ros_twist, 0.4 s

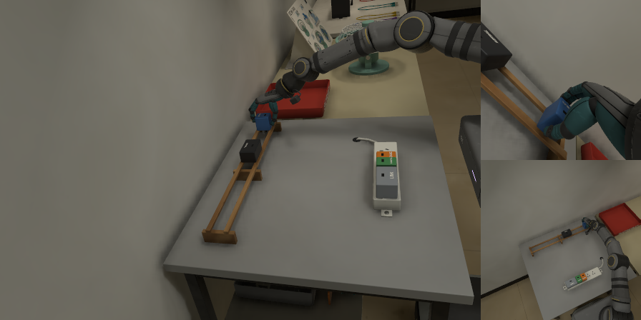R 721 -191 851, 26 0 -97, 97 1 26, 46, tips 12 9 105, 18 68 105, 4 67 105. Base. Camera 370 892 1399, 34 -79 -51, -94 -28 -18

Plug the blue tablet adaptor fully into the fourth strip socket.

twist: {linear: {x: 0.000, y: 0.000, z: 0.000}, angular: {x: 0.00, y: 0.00, z: 0.00}}
gripper: {position: 0.028}
thumb: {thumb_x: 0.003, thumb_y: 0.046, thumb_z: -0.008}
index: {index_x: 0.000, index_y: -0.030, index_z: -0.005}
middle: {middle_x: 0.000, middle_y: -0.009, middle_z: -0.003}
cmd_vel: {linear: {x: 0.000, y: 0.000}, angular: {z: 0.000}}
